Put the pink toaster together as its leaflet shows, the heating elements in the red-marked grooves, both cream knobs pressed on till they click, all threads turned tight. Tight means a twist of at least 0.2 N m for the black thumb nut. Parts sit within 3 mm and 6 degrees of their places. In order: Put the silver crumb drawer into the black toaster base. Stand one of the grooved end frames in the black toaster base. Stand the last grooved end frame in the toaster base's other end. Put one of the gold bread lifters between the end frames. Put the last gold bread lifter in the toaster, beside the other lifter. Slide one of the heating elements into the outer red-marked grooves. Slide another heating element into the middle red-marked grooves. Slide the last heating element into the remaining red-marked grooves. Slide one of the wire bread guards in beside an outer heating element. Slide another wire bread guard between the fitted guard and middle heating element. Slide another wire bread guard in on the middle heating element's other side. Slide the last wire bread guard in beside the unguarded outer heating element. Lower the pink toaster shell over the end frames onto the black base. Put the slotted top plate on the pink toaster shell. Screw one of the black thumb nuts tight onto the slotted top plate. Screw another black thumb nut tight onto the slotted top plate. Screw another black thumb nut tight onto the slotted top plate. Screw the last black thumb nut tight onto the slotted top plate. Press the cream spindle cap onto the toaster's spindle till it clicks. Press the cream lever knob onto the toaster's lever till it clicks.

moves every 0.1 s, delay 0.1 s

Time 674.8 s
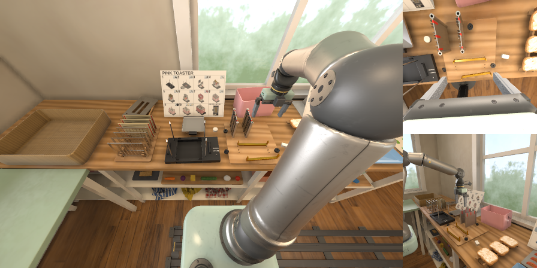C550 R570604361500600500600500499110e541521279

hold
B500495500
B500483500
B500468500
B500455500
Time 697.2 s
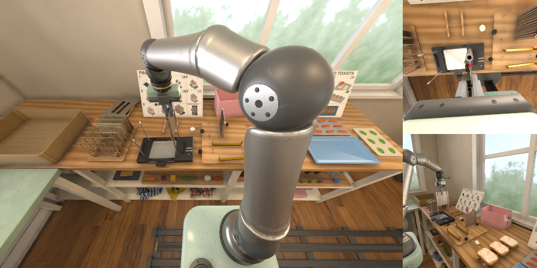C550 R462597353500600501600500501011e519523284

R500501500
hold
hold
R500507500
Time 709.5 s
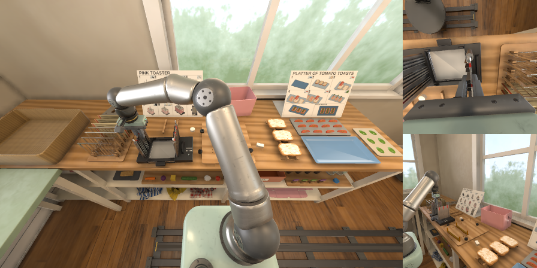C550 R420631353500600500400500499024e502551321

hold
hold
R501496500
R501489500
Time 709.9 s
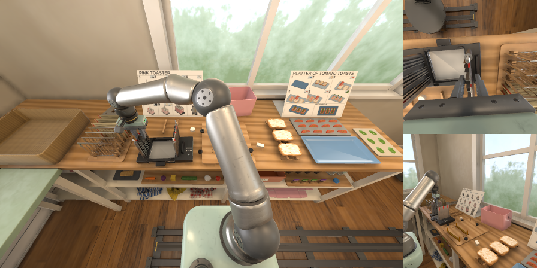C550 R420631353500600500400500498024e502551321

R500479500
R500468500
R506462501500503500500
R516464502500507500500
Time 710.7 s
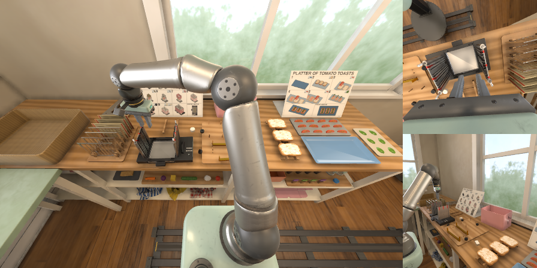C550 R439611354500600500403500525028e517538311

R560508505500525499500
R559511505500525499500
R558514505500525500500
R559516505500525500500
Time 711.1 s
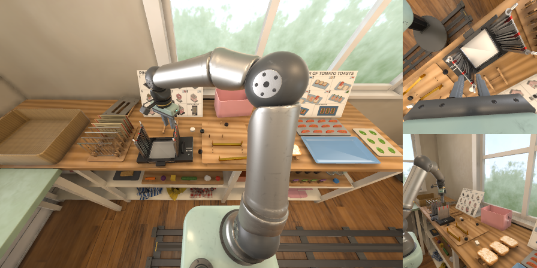C550 R465616356500600500420500560028e530529299

R558517504500524499500
R557520505500524499500
R557522505500524500500
R556523505500523500500
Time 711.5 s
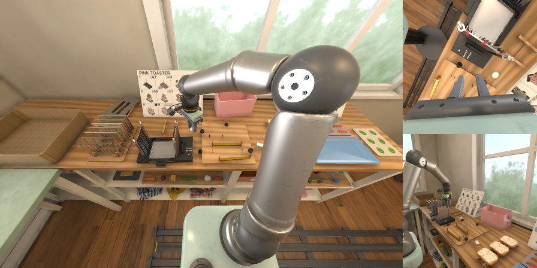C550 R491625358500600500448500585028e536525291

R555524505500522500500
R554526505500522500500
R551526504500521499500
R546524504500519499500
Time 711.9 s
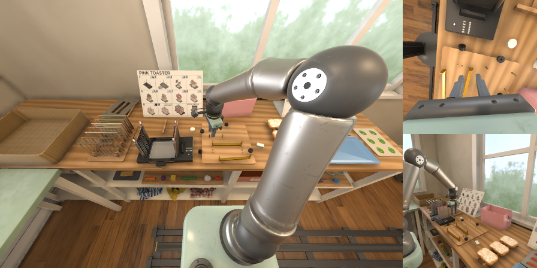C550 R515636359500600500479500598028e542525291

R538521503500516500500
R530517502500513500500
R521513502500509499500
R514508501500506499500
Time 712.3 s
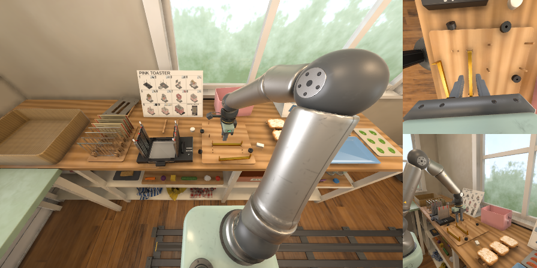C550 R528644360500600500499500600028e546527294

R508504500500503500500
hold
hold
hold
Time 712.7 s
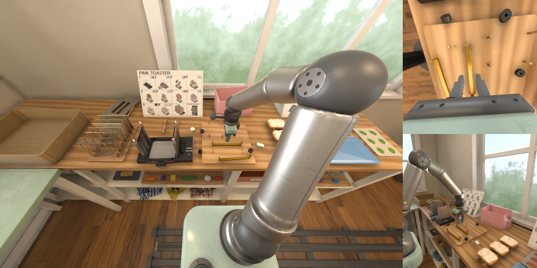C550 R531645360500600500502500600028e546527294

R500508501
R500517501
R500526500
R500530500
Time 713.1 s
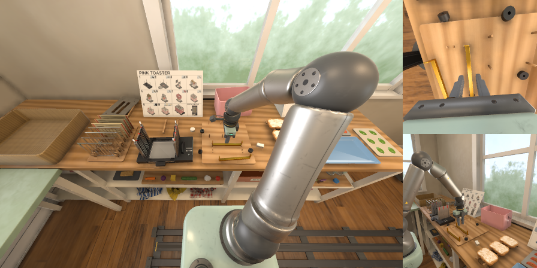C550 R531652361500600500502500600028e548530298

R499525500
R500516500
R500508500
R500504500
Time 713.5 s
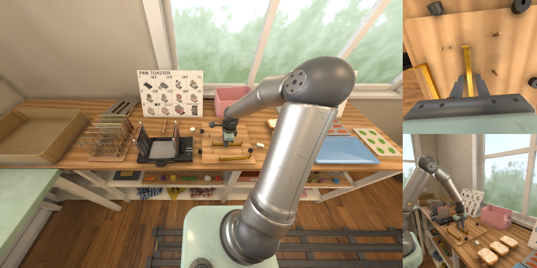C550 R530660361500600500502500600028e548533304

hold
hold
R501500500500500500472
hold
R500501500
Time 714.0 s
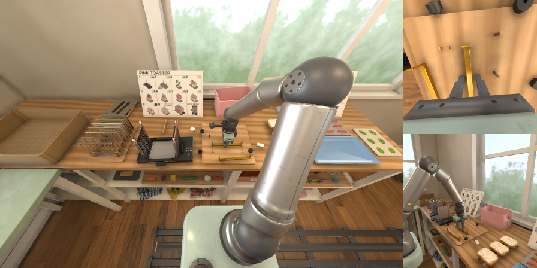C550 R531660361500600500502500600014e548533304

hold
hold
hold
R500494500
R500485500
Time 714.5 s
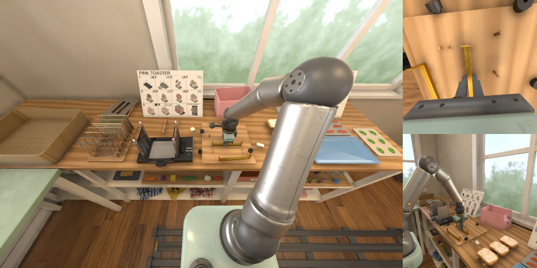C550 R531659360500600500502500600011e548533303

R500470500
R499456501
R500446500
R500441500
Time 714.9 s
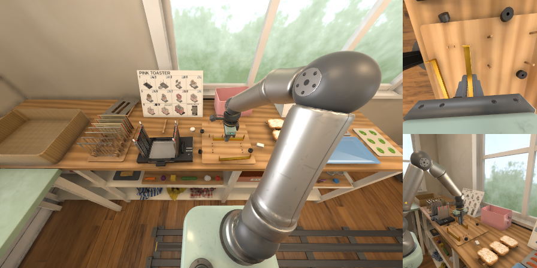C550 R531641361500600500502500600011e546526291

R499442500
R499445500
R500454500
R500465500
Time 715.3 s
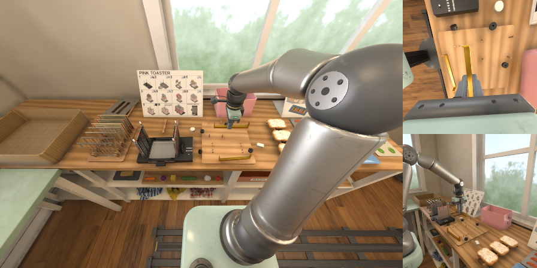C550 R530617361500600500502500600011e540521279

R500477500
R500486500
R500493500
hold
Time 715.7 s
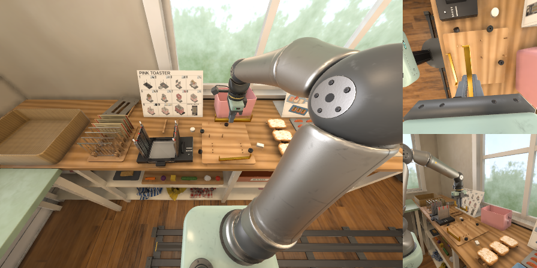C550 R530610360500600500502500600011e539520276

hold
hold
B500504500
B500512500
B500524500
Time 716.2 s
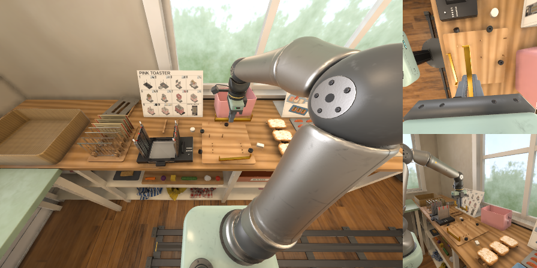C550 R530610360500600500502500600011e537520276

B500537500
B500547499
B501555499
B501560499
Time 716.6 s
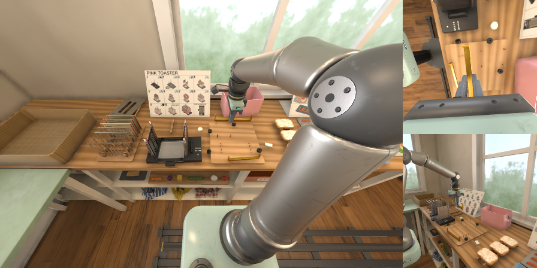C550 R530610361500600500502500600011e535520276

B500562499
B500562500
B500559500
B500553499
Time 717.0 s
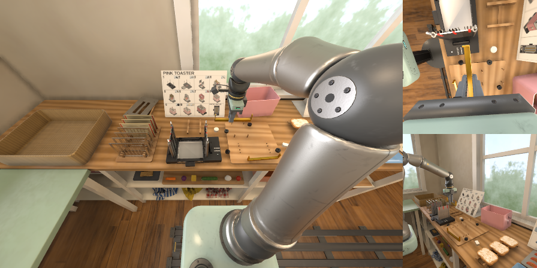C550 R530610360500600500502500600011e536520276

B501545499
B501535500
B500524500
B499512500
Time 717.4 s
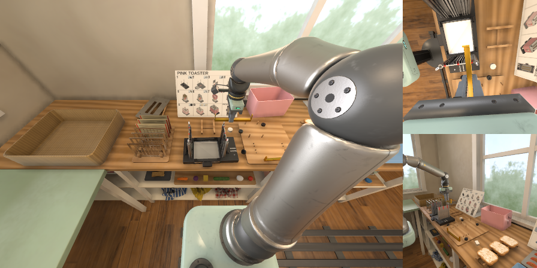C550 R530610360500600500502500600011e538520276

hold
hold
hold
hold
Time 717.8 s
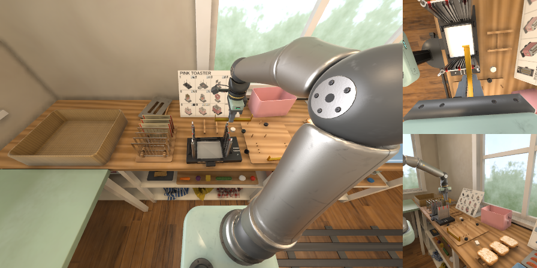C550 R530610360500600500502500600011e539520276

R500500500
hold
hold
R493499499
R484497498500499501500
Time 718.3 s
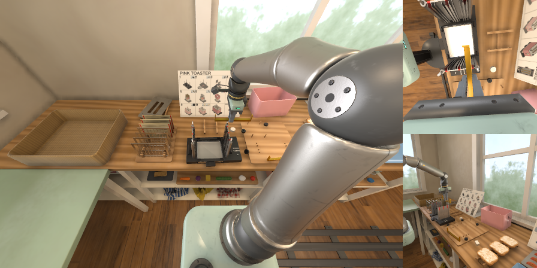C550 R530610360500600500502500600011e538520276

R470495495500498502500
R459494493500498504500
R455498493500498504500
R458505494500498503500
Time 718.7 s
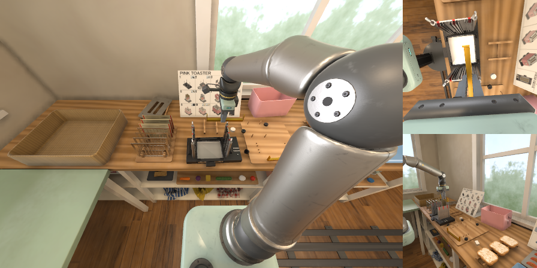C550 R516608358496600500499500600011e536520275

R470516495500499503500
R482524497
R493521499
R498514500
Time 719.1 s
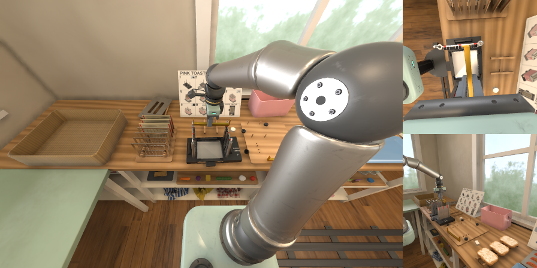C550 R504616357493600500498500600011e536521279

hold
hold
R500500500
hold
hold
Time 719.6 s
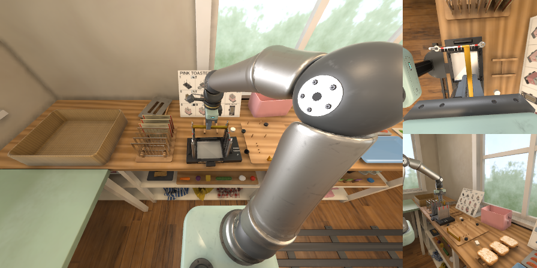C550 R504618357493600500498500600011e536521280

hold
R501500500
hold
R501500500
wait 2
R501501501
R501503501
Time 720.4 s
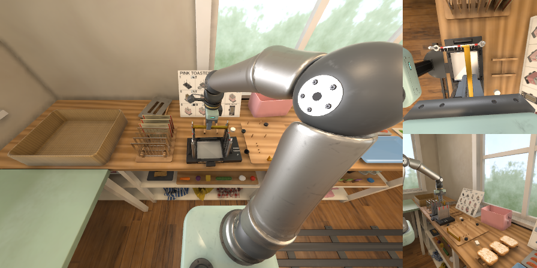C550 R504618357493600500498500600011e536521280

R501505500
R501507500
R501507500
R502506500
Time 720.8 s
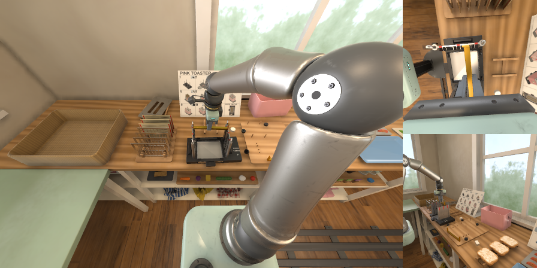C550 R505621357493600500498500600011e537521281

R501507500500500498500
R500508500500500496500
R500509500500500496500
R500508500500500497500
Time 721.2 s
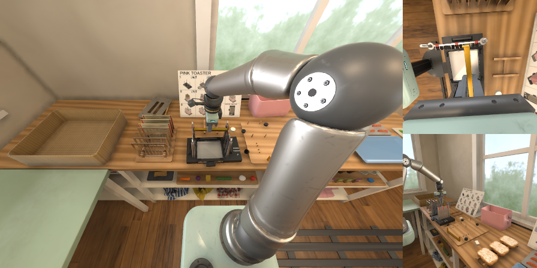C550 R505624357497600500498500600011e536522284

R500505500500500498500
hold
hold
hold
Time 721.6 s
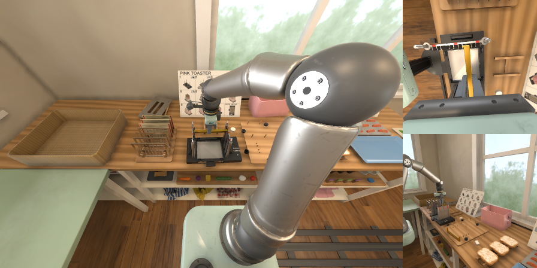C550 R505626357499600500498500600011e536523285

R500506500
R500514500
R500526500
R500536500
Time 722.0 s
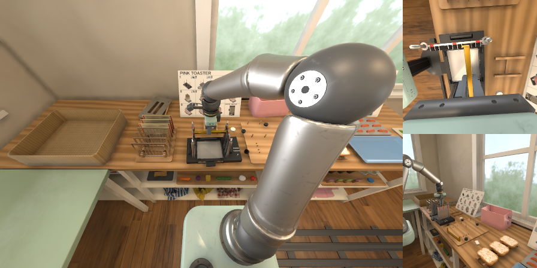C550 R505631357499600500498500600011e537524289

R500541501
R500541500500500499500
R500534499
R499526499
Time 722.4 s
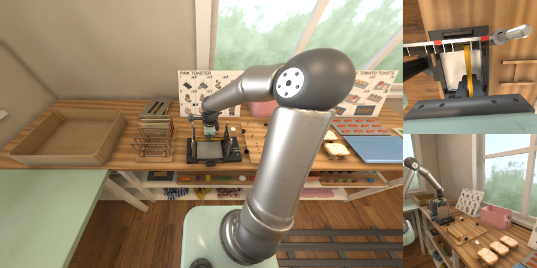C550 R505648357500600499498501600011e538529300

R500517500501500500500
R500511500
R500505500
hold
